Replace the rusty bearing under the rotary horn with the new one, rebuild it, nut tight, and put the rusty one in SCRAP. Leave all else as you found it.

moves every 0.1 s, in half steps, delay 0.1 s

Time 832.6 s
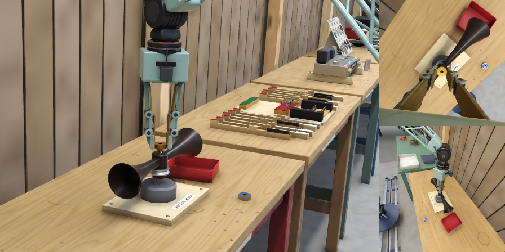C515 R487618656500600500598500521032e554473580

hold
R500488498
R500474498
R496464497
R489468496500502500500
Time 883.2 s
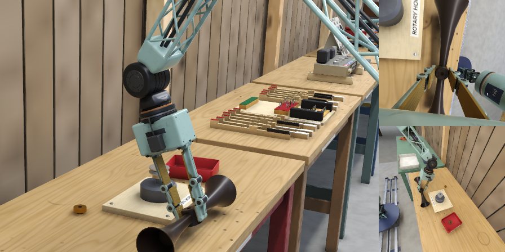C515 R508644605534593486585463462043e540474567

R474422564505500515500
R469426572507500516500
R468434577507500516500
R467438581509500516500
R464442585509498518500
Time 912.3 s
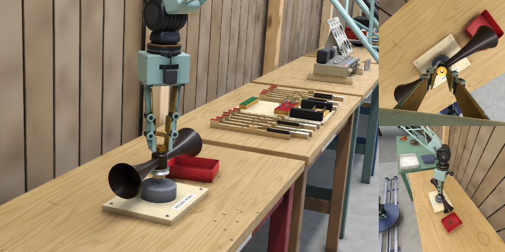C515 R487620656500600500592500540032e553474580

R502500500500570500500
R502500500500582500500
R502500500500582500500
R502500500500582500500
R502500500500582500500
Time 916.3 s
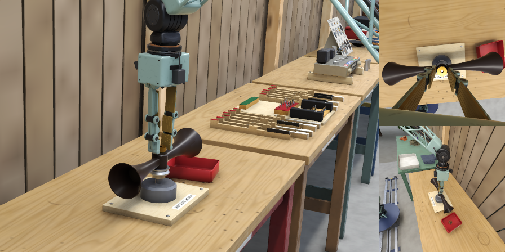C515 R487620656500600500560500580041e553473580

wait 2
R500500500500466500500
R500500500500432500500
R500500500500420500500
R500500500500418500500
R500500500500418500500
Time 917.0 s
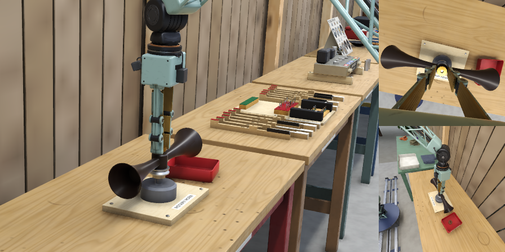C515 R487620656500600500515500599041e553473580

R500500500500420500500
R500500500500420500500
R500500500500420500500
R500500500500420500500
R500500500500420500500
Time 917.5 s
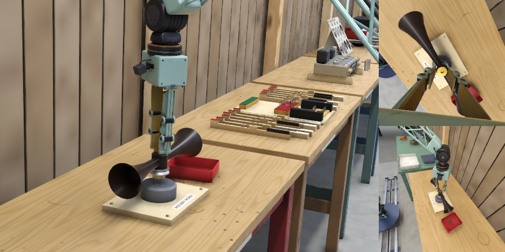C515 R487620656500600500442500581041e554473580

R500500500500420498500
R500500500500420498500
R500500500500418500500
R500500500500418500500
R500500500500420500500
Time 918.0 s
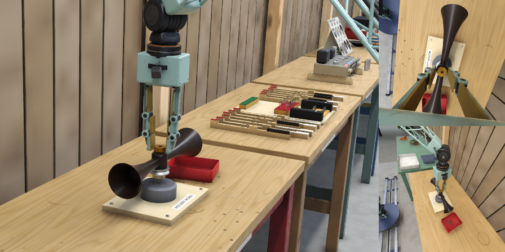C515 R487620656500600500401500517041e553474580

R500500500500420500500
R502500500500420500500
R500500500500420500500
R500500500500420500500
R500500500500420500500
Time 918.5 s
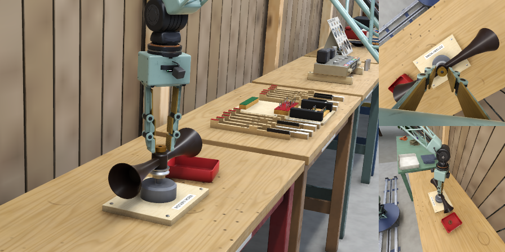C515 R487620656500600500418500443041e553473580

R500500500500420500500
R500500500500418500500
R500500500500418500500
R500500500500420500500
R500502500500420500500
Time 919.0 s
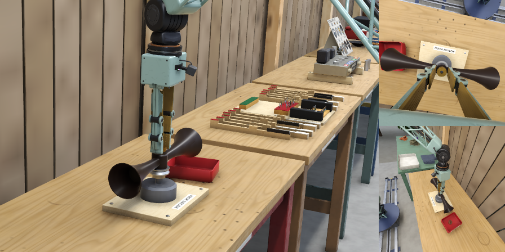C515 R487620656500600500481500402041e554473580

R500500500500420500500
R500500500500418500500
R500500500500420500500
R500500500500420500500
R500500500500420500500
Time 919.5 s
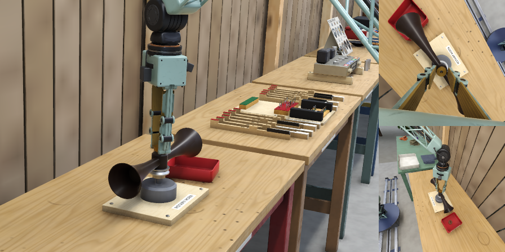C515 R487620656500600500555500416041e553474580

R500500500500420500500
R500500500500420500500
R500500500502420500500
R500500500502430500500
R500500500500460500500
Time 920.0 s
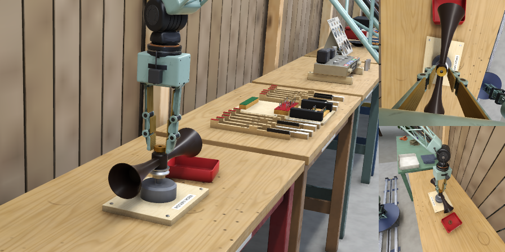C515 R487620656500600500597500478041e553473580

hold
R500500500
R500500500500500500479
R500500500500500500500
hold
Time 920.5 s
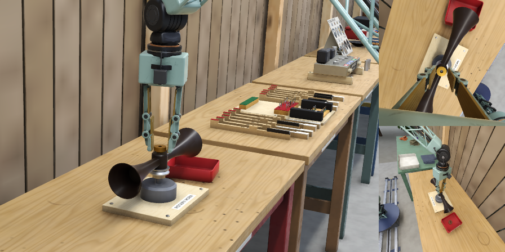C515 R487620656500600500599500489039e553474580

hold
hold
hold
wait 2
R502500498500534500500
R502500498500568500500
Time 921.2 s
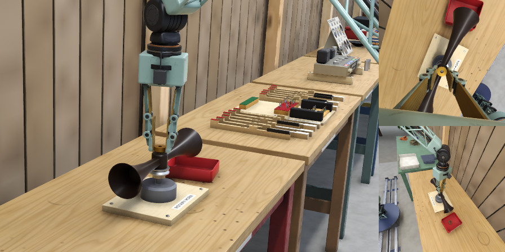C515 R487620656500600500599500486032e553473580

R502500498500580500500
R502500498500580500500
R502500498500582500500
R502500498500582500500
R502500498500580500500
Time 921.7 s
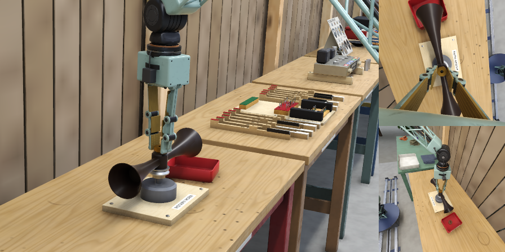C515 R487620656500600500568500427032e553474580

R502500498500580500500
R502500498500582500500
R502500498500582500500
R502500498500580500500
R502500498500580500500
